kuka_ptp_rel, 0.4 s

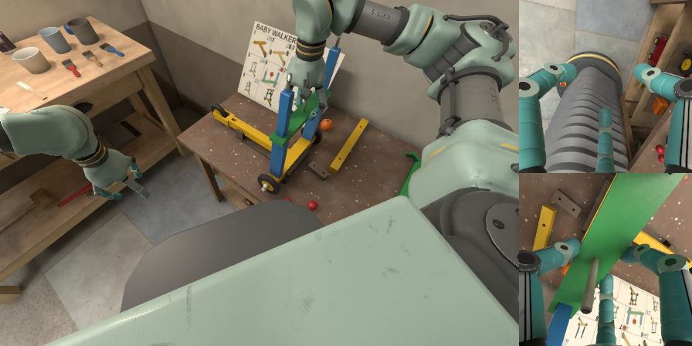R joints 89 54 -79 111 -132 128 161, 451 -289 269, -3 -2 -100, 86 51 -4, 44, tips 0 -39 147, 20 14 145, -21 14 144. L joints 105 41 -125 113 112 -73 -111, 453 218 148, 0 -1 -100, 94 -33 0, 70, tips 0 43 147, 37 -21 146, -36 -21 147. Torso joints 389. Base. Camera 89 -25 648, 48 -19 -86, -37 -93 0

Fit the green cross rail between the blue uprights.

R: PTP_REL {A1 -0.06, A2 -0.05, A3 -0.02, A4 -0.12, A5 -0.03, A6 -0.08, A7 -0.03}
R: GRIP(48.8)
R: SET_thumb({thumb_x 0.0, thumb_y -15.8, thumb_z 2.6})
R: SET_index({index_x 4.1, index_y 9.2, index_z 2.4})
R: SET_middle({middle_x -3.4, middle_y 8.5, middle_z 1.5})
L: GRIP(70.2)
